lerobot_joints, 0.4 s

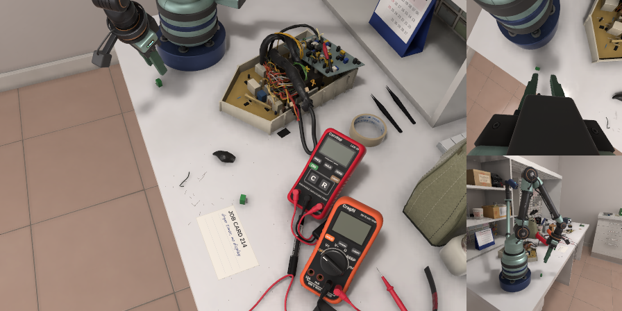R joints -6 4 142 56 -156, 183 19 99, -38 -4 -93, 28 95 -15, 25. Camera 722 445 683, -54 -25 -81, -41 91 0
{"j1.pos": -6.0, "j2.pos": 4.1, "j3.pos": 141.8, "j4.pos": 56.3, "j5.pos": -156.1, "grip.pos": 32}

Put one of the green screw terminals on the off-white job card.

{"j1.pos": -0.4, "j2.pos": 16.3, "j3.pos": 144.1, "j4.pos": 43.9, "j5.pos": -155.6, "grip.pos": 31}
